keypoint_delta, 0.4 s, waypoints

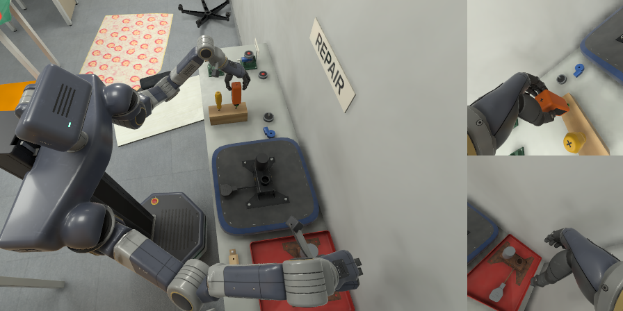R 215 678 63, 0 100 0, 97 0 24, 88, tips 15 -5 124, 20 98 126, 4 98 125, -13 99 122, -28 99 105. L -5 828 818, 0 100 0, -100 0 -10, 48, tips 16 -18 124, 21 -80 125, 4 -83 125, -12 -84 122, -28 -86 109. Base. Camera 1039, -2 87 49, 100 2 0

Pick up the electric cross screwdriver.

R500500500496500498504500500t500500500m500500501r500500500l500500501 L499527500491501500510501501t500508500i500496500m500499500r500500500l500500500
